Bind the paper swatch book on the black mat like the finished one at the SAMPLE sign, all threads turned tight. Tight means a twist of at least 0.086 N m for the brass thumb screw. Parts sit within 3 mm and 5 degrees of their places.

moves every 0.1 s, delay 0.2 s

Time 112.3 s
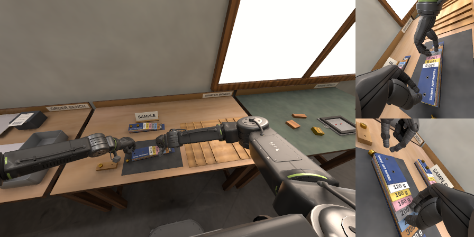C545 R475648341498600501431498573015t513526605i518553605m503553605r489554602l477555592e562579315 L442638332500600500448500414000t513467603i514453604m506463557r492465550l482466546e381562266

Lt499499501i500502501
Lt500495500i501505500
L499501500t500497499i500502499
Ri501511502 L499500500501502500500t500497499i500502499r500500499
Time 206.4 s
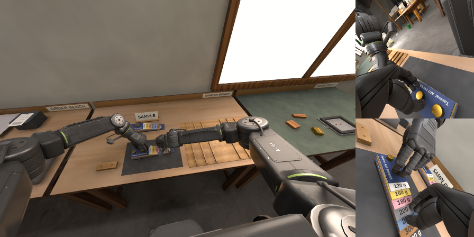C545 R475648342498600501431498573015t513526605i518552606m503553606r489554602l477555592e563579315 L449640335499600500401500517025t513480604i520442605m506442606r491466555l482467549e396567283

Rm500502501 L493497499500478500500
L492499499500478500500
Ri501509501m500502501 L492500499500478500500
R503512498 L491500499500478500500e488490489
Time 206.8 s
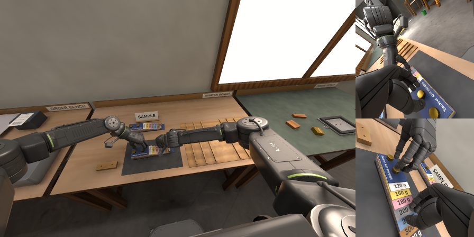C545 R475648341498600501431498573014t513526605i518552606m503553605r489554602l477555592e563579315 L447639335499600499400499491025t513480604i520442605m506442606r491466555l482467550e391564278

L491500498500478499500e489488490
L491500498500478499500e489487489
L491500498500478500500
R503512498i500508502 L492501499500478500500
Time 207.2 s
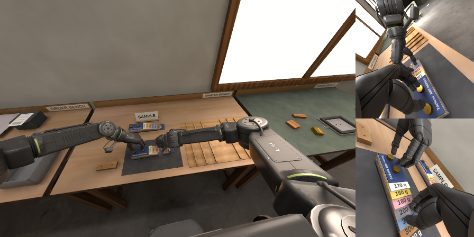C545 R475648341498600501431498573015t513526605i518553605m503553605r489554602l477555592e563579315 L443639334500600499406500465025t513480604i520442605m506442606r491466555l482467550e386560274

L492501499500478500500
L492501499500478500500
L493502499500478500500e498484498
Re498504499 L494504499500479500500e499490499
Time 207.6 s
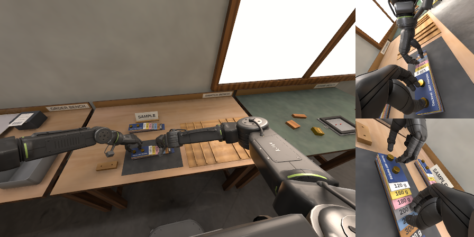C545 R475648341498600501431498573015t513526605i518553605m503553605r489554602l477555592e563579315 L441639334500600500417500444025t513480604i520442605m506442606r491466555l482467550e385557272

Re497504499 L496507499499479500500e497502496
Rm501501502 L498508500499478500500
Ri500507502 L500510500500478500500
L500511501501479500500
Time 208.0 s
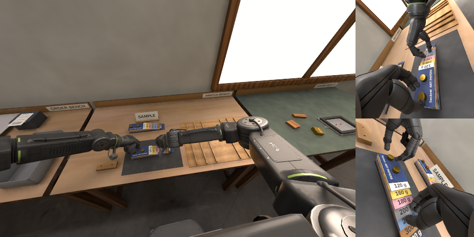C545 R475648341498600501431498573015t513526605i518553605m503553605r489554602l477555592e563579315 L439640334500600499433499426025t513480604i520442605m506442606r491466555l482467550e384553271

L500508501501485500500
hold
hold
hold
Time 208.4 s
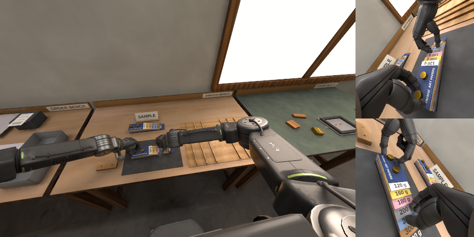C545 R475648342498600501431498573015t513526605i518553605m504553605r489554602l477555592e563579315 L439644334500600499452500413025t513480604i520442605m506442606r491466555l482467550e382561268

Rm500501502
hold
Lt499495500i500505500m500506500
Ri500507502 L500500500
Li500505500m500506500
Lt500496500i500506500m500506500
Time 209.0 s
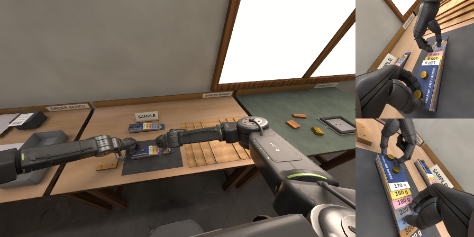C545 R475648341498600501431498573014t513526605i518553605m504553605r489554602l477555592e563579315 L439644334500600500452500412019t513477604i520446605m506446606r491466555l482467550e382562268

R503513498 L500501501t500496500i500505500m500506500
Lt500501500i499506500m499501499
Lt500501500i499506500
L500501500t500493498i499503499m499505498
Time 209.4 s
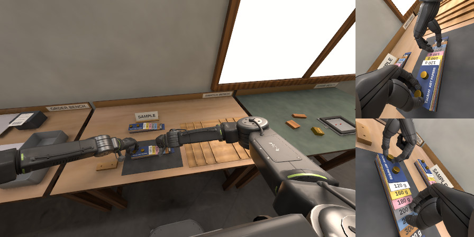C545 R475648342498600501431498573014t513526605i518553606m504553605r489554602l477555592e563579315 L438644334500600500452500412013t513476605i520451606m506449606r491466555l482467550e382562268

Rm499502501 Lt501482495i498507497m500510497r500500498l500500499
Lt503473489i498511494m499514494l500500498
L500501500500501500500t502480493i498509496m500510495r500500497
Ri500507502 L500501500500506500500m500510495l501500498
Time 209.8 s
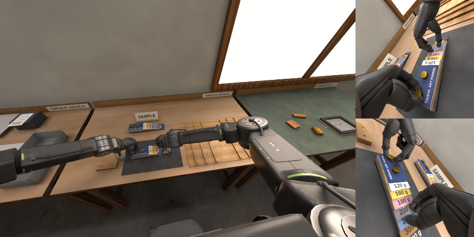C545 R475648342498600501431498573014t513526605i518553606m503553605r489554602l477555592e563579315 L438644334500600500452500412010t513474604i520452606m505451606r491466555l482467549e382562268

L500500501500512500500m500511495r500500498l501499498
Rm500502501 L500500500500517500500r500500498
L500500500500518500500t501480492i498510496r500500498l500500498e507484512
Ri500507501 L500501501500518501500r500500498l500500498e505489508
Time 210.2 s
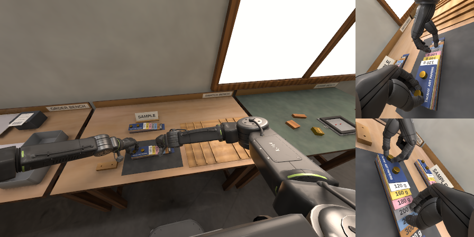C545 R475648342498600501431498573014t513526605i517553606m503553605r489554602l477555592e563579315 L438644334500600500442500418009t514473604i520452605m504451605r491466552l482466546e383558270

L500500501500518501500r500500498e503501504
L500500501500519500500t500480493r500499498l500500498
L500500501500519500500t499478491i497512495m500513494r500499498l500499498
Rm501501501 L500500501500519500500t499476490i497513495m500514493r500499498
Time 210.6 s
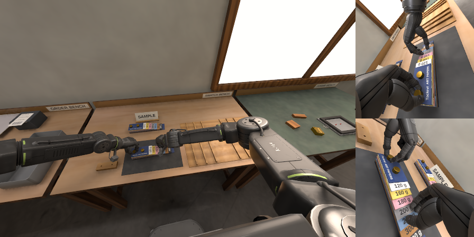C545 R475648341498600501431498573015t513526605i517553605m503553605r489554602l477555592e563579315 L438644334499600500426499432009t515473604i520452605m504451605r492466549l482466544e384557272

Ri501506502 L500500501500519500500t499475489
L500500501500519499500r500499499
L500500501500519499500t498475489i498513494r500499499
L500500501500519500500
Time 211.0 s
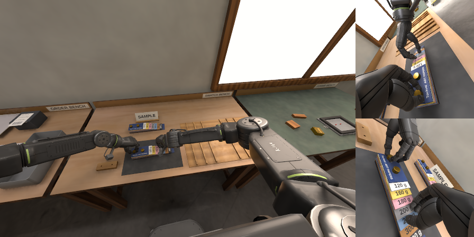C545 R475648342498600501431498573015t513526605i518553605m504553605r489554602l477555592e563579315 L438644334500600500413500450008t515473604i520452605m502453605r492465548l482465543e384563270

Rm500501502 L500500501500519500500
Ri500506502 L500500501500519500500
Rm499501502 L500500501500519500500t496475489i497512495
L500500501500519500500e509505510
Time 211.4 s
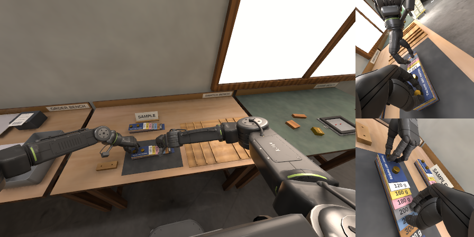C545 R475648342498600501431498573015t513526605i518553605m504553605r489554602l477555592e563579315 L438644334500600500404500471007t515473604i520452605m502453605r492464547l482465543e385567271

Ri500506502 L500500501500518500500
L500500502500518501500
L500500502500519501500
Rm500502501 L500500502500519501500t495476490m502513493
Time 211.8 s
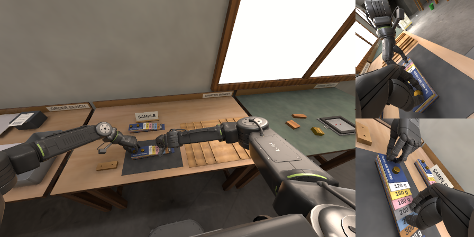C545 R475648342498600501431498573014t513526605i517552605m503552605r489554602l477555592e563579315 L438644334500600500400500492008t515473604i520452605m502453605r492464547l482465543e388568274

L500500502500519500500
Rm500502501 L500500502500519500500
L501500502500519500500t494476489i497513494m503513492e513502512
L501500502500519501500e514497514
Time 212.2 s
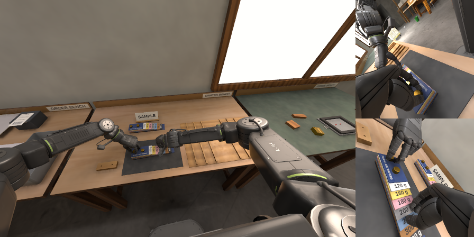C545 R475648342498600501431498573014t513526605i517553606m503552605r489554602l477555592e563579315 L438644334501600500401501514006t515472604i520452605m500454605r492464547l482465543e392570278

L501500501500519501500t492477489i497514494
R503513498 L500500500500519501500m499513493
Rm500503501 L499500500500518501500t494474489i498513495m497511494
L499500501500515501500
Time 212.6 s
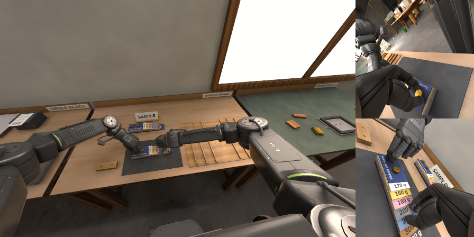C545 R474648341498600501431498573014t513526605i518553606m503553605r489554602l477555592e562579315 L438644333501600500406500535010t512474604i519452605m508451605r492464547l482465543e396570281

Ri501506501 L499500501499511501500t498474489m496513493
L500500501500508501500
L500500501500507500500e506497506
L501500502500506500500t498476490m500515493
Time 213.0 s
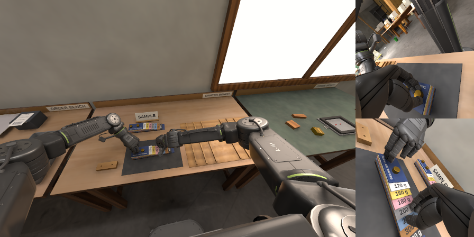C545 R475648342498600501431498573015t513526605i518553605m504553605r489554602l477555592e563580315 L438644334500600500412500548010t511473604i520451605m505450605r492464547l482465543e399570284

Rm499502502 L501500502500506500500
L501500502500504501500
Lm502515492
Ri501505502
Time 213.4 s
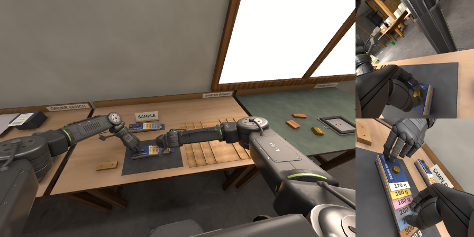C545 R475648342498600501431498573015t513526605i518553605m503553605r489554602l477555592e563579315 L438644333501600500416501554008t511473604i520452605m502452605r492464547l482465543e401570285

hold
Rm500503502
hold
L501500502500497500500
L501500502500492500500
L501500502500490500500t499487496i499506498m502508496
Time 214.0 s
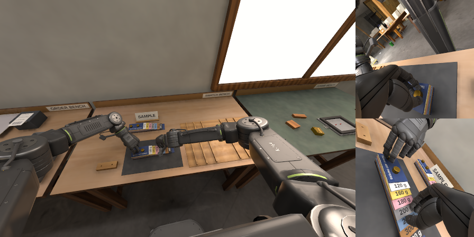C545 R475648342498600501431498573014t513526605i518553605m503552605r489554602l477555592e563579315 L438644334500600500416500554008t511473604i520452605m502452605r492464547l482465543e401569286

Lt501500500i500499500m500501500
Ri501505502 L501500502500496501500t500501500m499499500
Lt500501500i500498500m499499500
Lt499502500i499498500m499498500
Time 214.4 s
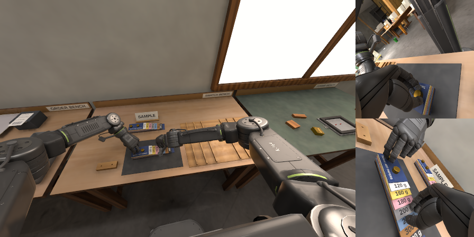C545 R475648342498600501431498573014t513526605i518553605m503552605r489554602l477555592e563579315 L438644334501600500412501547011t511474604i520451606m503450606r492464547l482465543e399570284

Lt499502500i499498500m500497500
Rm499504502 Lt500506500i500493500m500493500r500502502l500500502
Lt501504500i500492499m502493500r500503503l500501503
Li500494500r500501505l500502505
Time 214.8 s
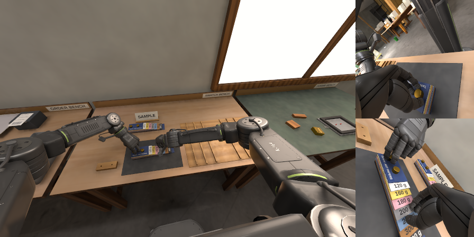C545 R475648341498600501431498573014t513526605i518552605m503552605r489554602l477555592e563579315 L438644334500600500411500546018t511477604i519447606m502447606r492464547l482465543e399569284

Li500498500m502498500r500500503
Ri500506502 Lt501500500r500500502l500500503
Rm500504502 Li500501500m501500500r500500502l501500501
L500500500500496500500l501500501
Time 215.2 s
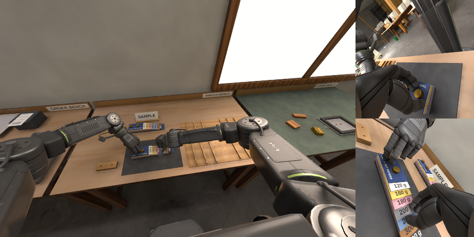C545 R475648341498600501431498573014t513526605i518552606m503553605r489554602l477555592e563579315 L438644334500600500411500546026t512480604i520441606m504442606r492466552l481467548e399569284

L500500501500489500500r500500502l501500501e493496495
L500500501500479500500r500500502l500500501
L500500501500470500500l500500501
L500500500500464500500
L500501500500461499500r500500501e476492477
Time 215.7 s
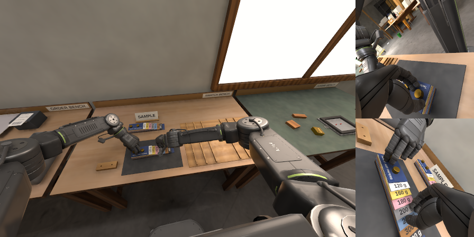C545 R475648341498600501431498573015t513526605i518553606m503553605r489554602l477555592e563579315 L438644334499600500405500532025t513480604i520442605m505442606r492466554l482467549e395568281

Rm501503502 L501500500500460499500
L501500500500460499500
L501500500500461500500
Ri500506501m500503501 L500500500500461500500e490476493
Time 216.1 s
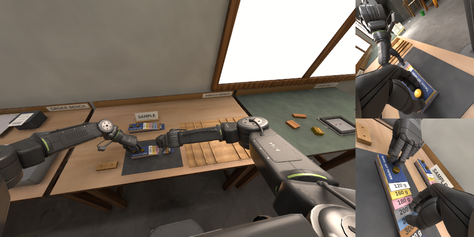C545 R475648342498600501431498573015t513526605i518553606m503553606r489554602l477555592e563579315 L438644334500600500401499487025t513480604i520442605m505442606r492466555l482467550e387565274

L500500500500463500500
L500500501500468500500m500499500e500472504
L501501501500472500500e504475507
Re497503499 L501501500500475499500e502486503
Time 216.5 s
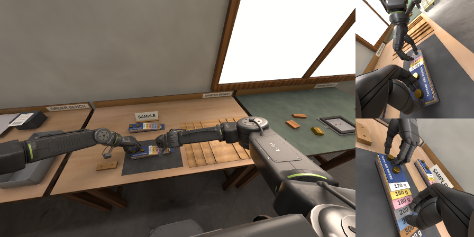C545 R475648342498600501431498573015t513526605i518553605m504553605r489554602l477555592e563579315 L438644334499600500416499445025t513480604i520442605m505442606r492466555l482467550e385556273

L503501499500474499500
Rm500502502 L502501500500471499500
L500500501501475500500m501500500
Li501499500
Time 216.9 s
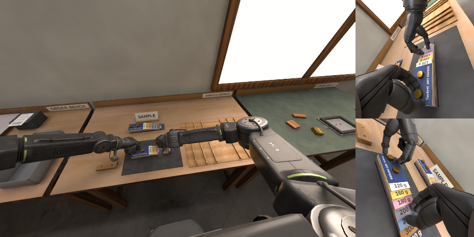C545 R475648341498600501431498573015t513526605i518553605m504553605r489554602l477555592e562579315 L439644333500600499437499423025t513480604i520442605m505442605r492466555l482467550e384556271

L498500502
L499500502500498500500
hold
Rm499502502 Lm499500500
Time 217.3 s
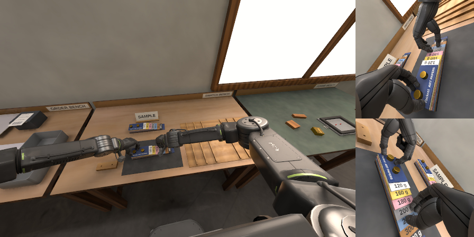C545 R475648342498600501431498573015t513526605i518553605m504553605r489554602l477555592e563579315 L438644334500600500451500413026t513480604i520442605m506442605r492466555l482467550e382561268

Lt500496500i499504500m499504500
Lt500495500i499505500m500505500
Ri501506502 Li500505500m500505500
L501500500t500496500i500505500m500505500
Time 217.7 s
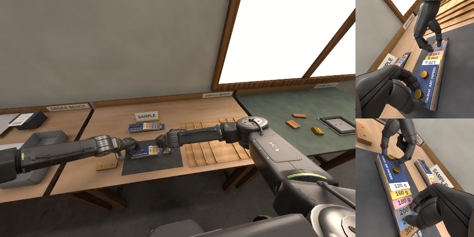C545 R475648341498600501431498573014t513526605i517552605m503553605r489554602l477555592e563579315 L438644334500600500452500412020t513477604i520444605m505444605r492466555l482467550e382561268

Rm500503502 Lt500496500i500505500m500505500
Lt500501500i500505500m500505500
Li500506500m500505500
Ri501506502 Lt500496499i500502499m500502499
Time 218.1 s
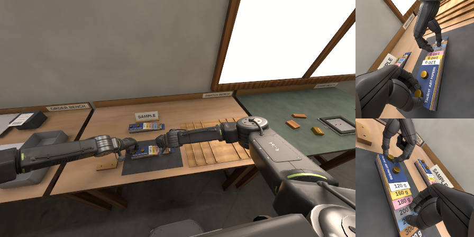C545 R475648342498600501431498573014t513526605i518552605m503552605r489554602l477555592e563579315 L438644334500600500452500412013t513475605i520449606m505449606r492466555l482467550e382561268

Lt501485496i499506498m500506497r500500499l500500499
Lt503475491i498510495m499510494r500500497l500500498
Lt503472488i497512494m499512493l501500498
L501501500499504500500t503474489l501500498
L500500500499510500500t502479492i498510496m500511495r500500498l501499498
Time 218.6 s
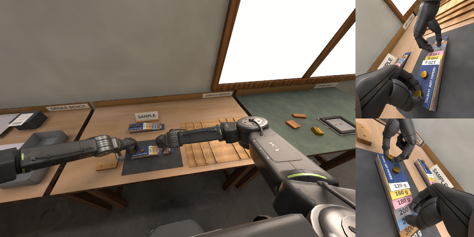C545 R475648342498600501431498573014t513526605i518552605m503553605r489554602l477555592e563579315 L438644334500600500452500412010t513473604i520452605m505451605r492466553l482467548e382561268

L500500500499515500500t502482494i499509497m500510496r500500498e504485508
L500500500500518500500r500500498l500500498
L501500500500518500500t500482494r500500498l500500498e505489508
Ri501507502 L501500500500518500500t499480493i497511496m499511495r500500498e504498506
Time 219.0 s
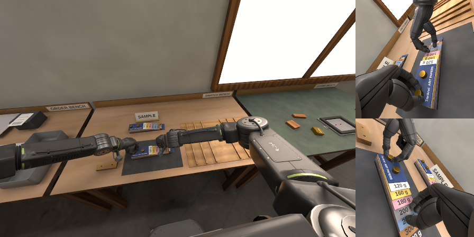C545 R475648341498600501431498573014t513526605i518552605m503552605r489554602l477555592e563579315 L438644334500600499442499419010t514473604i521451605m505450605r492466551l483466546e383559270

Rm500504502 L501500500500518500500t498477491i497512495m499511494r500500498l500500498
L501500500500519500500t498475489i497514494m499512493r500499498l500499498
L501500500500519500500
R503512498 L501500500500519500500t497475489
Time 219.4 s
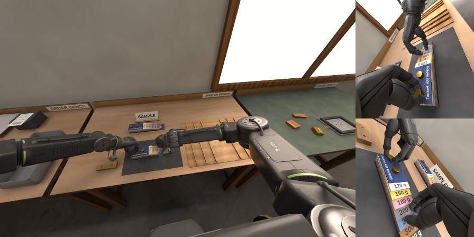C545 R475647341498600501431498573014t513526605i518552606m504553605r489554602l477555592e563579315 L438644334500600499424499435008t516472604i521451605m504452605r492466549l482466544e384557271

L501500501500519500500t496476489r499499499
L501500501500519499500
L501500501500519499500
L501500501500519500500t494476489m502511494r500499499
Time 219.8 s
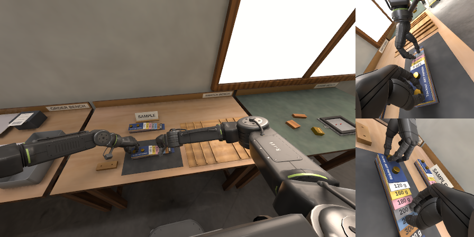C545 R475647342498600501431498573015t513526605i518553606m504553605r489554602l477555592e563579315 L438644334499600499413499450007t517471604i522452605m502452604r492465548l482465543e384562270

L502500500500519500500
Ri500507501m499504502 L502500500500519500500
L502500500500517500500t491477489i495514494m502510495e508505508
L502500499500513500500
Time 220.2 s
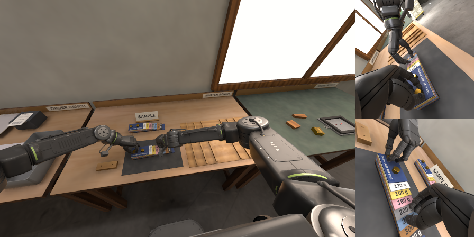C545 R475647341498600501431498573014t513526605i518552606m504553605r489554602l477555592e563579315 L438644334500600500404500473006t519471604i522451605m503454604r492464547l482465543e386567271

R503512498m499504502 L502500499500509501500t488477489i495515494m501508495
L502500498500507501500t486477489i496514495m500507495
L502500498499507501500
Rm500504502 L502500498499507500500
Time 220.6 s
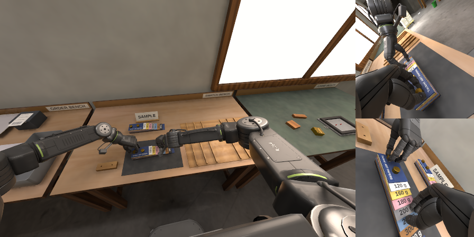C545 R475648341498600501431498573014t513526605i517552605m503552605r489554602l477555592e563579315 L438644334500600500401500485006t521470604i521449605m504455604r492464547l482465543e388568272

Ri501507502 L501500500500499500500
hold
Rm500505503
L501500500500499501500t486478489i496515494m501508495
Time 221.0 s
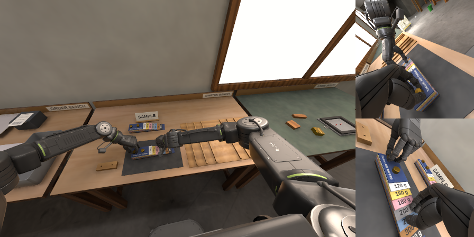C545 R475648341498600501431498573014t513526605i518553605m503552605r489554602l477555592e563579315 L438644334501600501401501486005t520470604i522449605m503455604r492464547l482465543e388569273

hold
L502500500500497501500
L502500500500490500500
Ri501507503 L502500500500484500500i496516494
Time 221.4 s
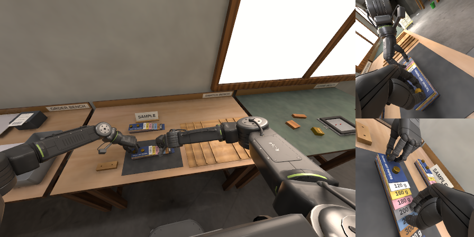C545 R475648341498600501431498573015t513526605i518553605m503553605r489554602l477555592e563579315 L438644334500600501401500485006t520470604i521449605m503455605r492464547l482465543e387568272

L501500500499482500500
L501500501499484500500t495486495i497510497m501506497
L502500501499490500500t499497499i499501499m500502499
Lt502500500i500499500m500500499
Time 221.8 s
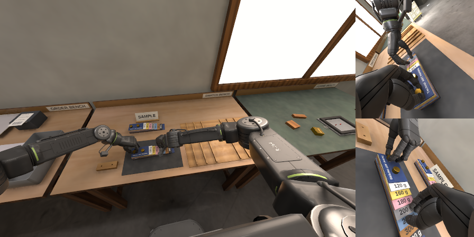C545 R475648342498600501431498573015t513526605i518553606m503553606r489554602l477555592e563579315 L438644334500600501406501466007t518471604i521450606m503453605r492464547l482465543e385567270

Ri501508502 L501500501t501500500i500498500m500499500
Lt501500499i500497500m500498500
Ri501509501m500503501 Lt500501499i500496500m500497500
Ri501510501 Lt497506500i500493500m500490500r500501502l500500501
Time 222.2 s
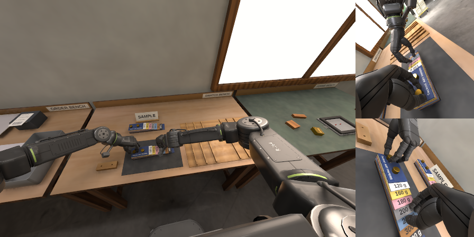C545 R475648342498600501431498573015t513526605i518552606m503553606r489554602l477555592e563579315 L438644334500600500407501463012t520474604i521448605m503452605r492464547l482465543e385567270

Lt494507500i499495500m501491500r500501503l500501502
R502512498i501508501 Lt494505501r500502506l500502505
Lt495501500m502497500r500500504
Ri500507501 L500497500500497500500r500500503
